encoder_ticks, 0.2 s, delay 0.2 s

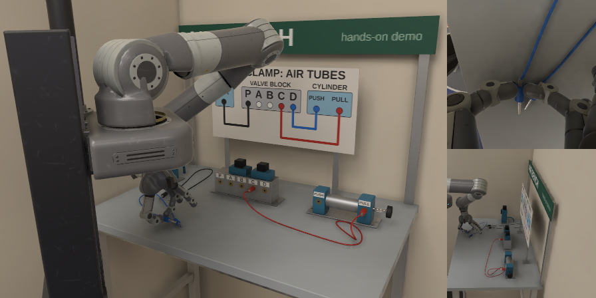R joints -20 81 47 137 75 -71 -29, 159 312 25, 11 8 -99, 81 57 14, 7, tips 0 -17 157, 30 109 169, 0 13 160, -30 109 169. Torso joints 969. Base. Camera -45 -841 577, 32 91 -28, 94 -34 -3
1820,2968,2588,3604,2897,1245,1714,7,0,-17,157,30,109,169,0,13,160,-30,109,169,969,0,0,2048

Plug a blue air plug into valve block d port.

1834,2949,2595,3623,2890,1245,1695,0,0,-2,148,30,98,175,0,-12,144,-30,99,175,968,0,0,2048
